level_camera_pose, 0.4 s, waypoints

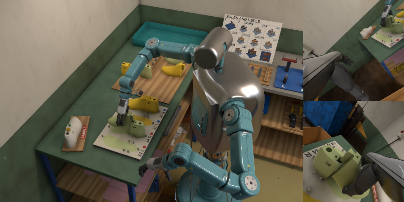R -197 1340 1308, -2 100 1, -35 0 -94, 62, tips 14 8 125, 21 82 126, 4 87 125. L -12 1147 790, 0 100 0, 96 0 -29, 96, tips 15 12 123, 21 -106 124, 4 -106 125. Base. Camera 2246, -2 67 74, 100 3 0
R451835577498600501465500406062t500500500i500500500m500500500 L497787448500600500596500471096t500500500i500500500m500500500 B500500500

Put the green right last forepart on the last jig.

R452837577499600500463499407047t502541491i499475495m500483497
